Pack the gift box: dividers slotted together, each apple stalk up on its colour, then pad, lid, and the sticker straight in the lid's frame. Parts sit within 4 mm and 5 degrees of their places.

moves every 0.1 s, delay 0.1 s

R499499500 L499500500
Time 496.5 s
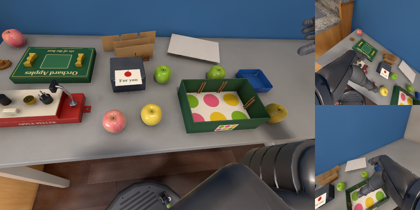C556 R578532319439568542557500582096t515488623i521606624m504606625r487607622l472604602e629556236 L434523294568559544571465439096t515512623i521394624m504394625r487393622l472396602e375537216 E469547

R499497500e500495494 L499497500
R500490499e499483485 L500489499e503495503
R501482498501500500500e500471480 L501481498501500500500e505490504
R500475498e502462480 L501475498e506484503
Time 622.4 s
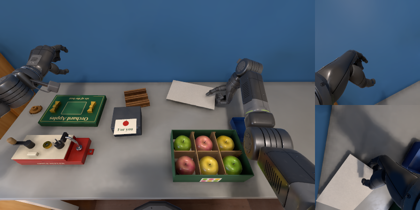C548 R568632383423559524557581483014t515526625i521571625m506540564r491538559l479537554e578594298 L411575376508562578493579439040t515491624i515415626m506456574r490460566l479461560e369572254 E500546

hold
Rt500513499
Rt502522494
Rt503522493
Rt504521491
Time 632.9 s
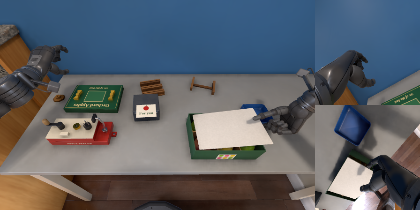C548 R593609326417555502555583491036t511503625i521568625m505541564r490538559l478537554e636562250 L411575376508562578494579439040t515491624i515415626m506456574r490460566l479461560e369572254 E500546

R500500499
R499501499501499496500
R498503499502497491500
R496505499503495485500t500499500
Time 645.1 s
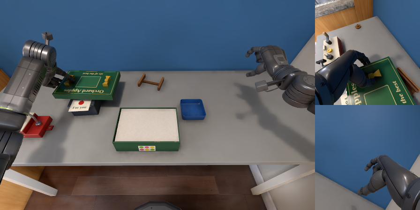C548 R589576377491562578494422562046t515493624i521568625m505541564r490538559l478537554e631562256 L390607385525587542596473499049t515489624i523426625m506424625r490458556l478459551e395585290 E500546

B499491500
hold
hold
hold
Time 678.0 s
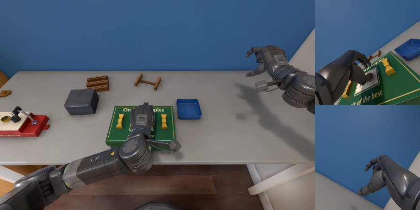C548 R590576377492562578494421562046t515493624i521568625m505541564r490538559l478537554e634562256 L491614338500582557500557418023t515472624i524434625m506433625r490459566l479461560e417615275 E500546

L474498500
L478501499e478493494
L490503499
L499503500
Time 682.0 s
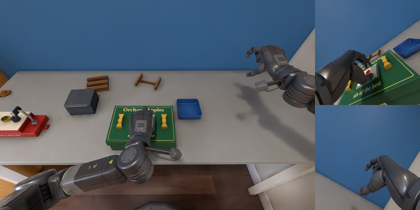C548 R590575377492562578494421562046t515493624i521568625m505541564r490538559l478537554e634562256 L491614332500582557500557418024t515472624i524434625m506433625r490459566l479461560e417616273 E500546

L500487500
L500490499
hold
L499498500
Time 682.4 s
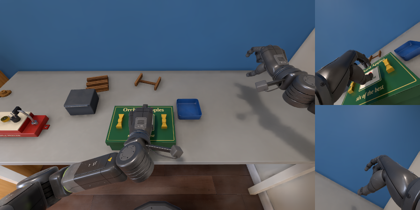C548 R590576377492562578494421562046t515493624i521568625m505541564r490538559l478537554e634562256 L491610332500582557500557418024t515472624i524434625m506433625r490459566l479461560e418616274 E500546

hold
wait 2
L499492499
L499483499
L499473500e509493514
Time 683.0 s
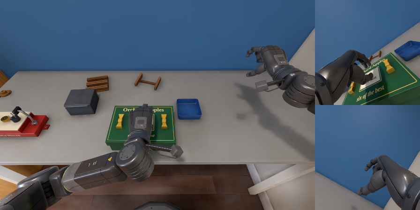C548 R590576377492562578494421562046t515493624i521568625m505541564r490538559l478537554e634562256 L491609332500582557500557418024t515472624i524434625m506433625r490459566l479461560e419615275 E500546

L499469500e511491518
L499472500e511492516
L499479500e509494512
L499488500
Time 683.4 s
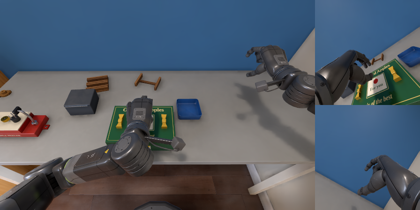C548 R590576377492562578494421562046t515493624i521568625m505541564r490538559l478537554e634562256 L491598332500582557500557418024t515472624i524434625m506433625r490459566l479461560e422613281 E500546

L499495499
hold
hold
hold
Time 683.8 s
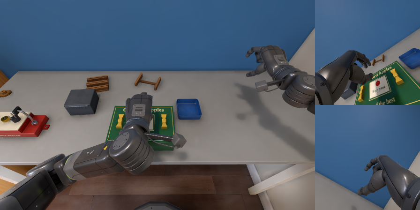C548 R590576377492562578494421562046t515493624i521568625m505541564r490538559l478537554e634562256 L491596332500582557500557418024t515472624i524434625m506433625r490459566l479461560e424612282 E500546

L493499511501500500500t500507500i500493500m500494500
L485499523502501500500t500512500i500488500m500488500
L477499534503501500500t500517500i500483500m500484500
L472500541504501500500m500488500e466486497
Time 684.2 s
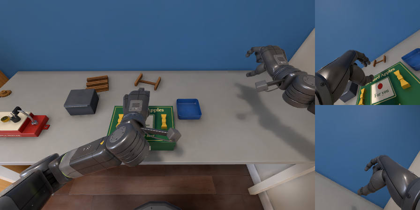C548 R590576377492562578494421562046t515493624i521568625m505541564r490538559l478537554e634562256 L488596338501581558499558419040t515481624i524425625m506425625r490459566l479461560e420611282 E500546

L468499544504502499500m500493500
L465498542505502499500
L459497536506502499500
L454497527507502500500e459483481
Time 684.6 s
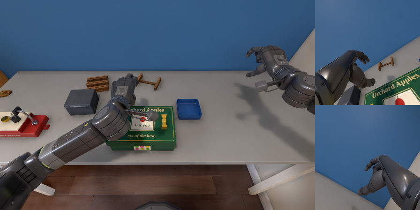C548 R590576377492562578494421562046t515493624i521568625m505541564r490538559l478537554e634562256 L475595355502578563498563422060t515491624i524416625m506416625r490459566l479461560e407605280 E500546

L450496512507502500500e454481472
L447495497508502499500e451479462
L450494480507503499500
L454494468506502500500
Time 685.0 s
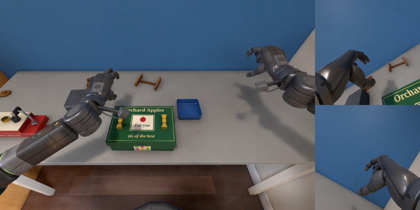C548 R590576377491562578494421562046t515493624i521568625m505541564r490538559l478537554e634562256 L455594359505571570496570429060t515491624i524416625m506416625r490459566l479461560e389598269 E500546

L460494461506502500500
L465495459505502500500
L473496465504501500500
L481496474
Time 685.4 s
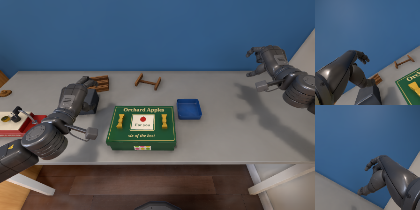C548 R590575377492562578494421562046t515493624i521568625m505541564r490538559l478537554e634562256 L440591344507566575494575435060t515491624i524416625m506416625r490459566l479461560e372584248 E500546

L491498487501500500500
hold
L499500500
hold
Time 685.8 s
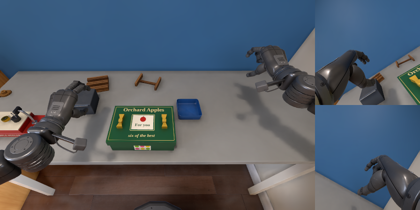C548 R590576377492562578494421562046t515493624i521568625m505541564r490538559l478537554e634562256 L437591339507564576494577436060t515491624i524416625m506416625r490459566l479461560e367575240 E500546

hold
hold
hold
hold
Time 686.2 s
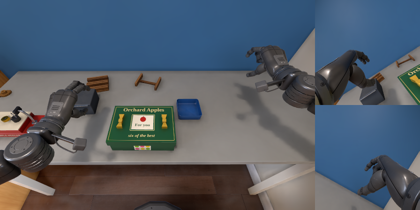C548 R590576377492562578494421562046t515493624i521568625m505541564r490538559l478537554e634562256 L436591339507564576494576436060t515491624i524416625m506416625r490459566l479461560e367575240 E500546

hold
hold
hold
hold
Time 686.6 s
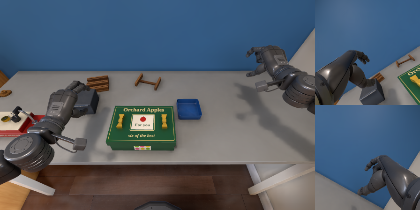C548 R590576377492562578494421562046t515493624i521568625m505541564r490538559l478537554e634562256 L436591339507564576494576436060t515491624i524416625m506416625r490459566l479461560e367575240 E500546

done
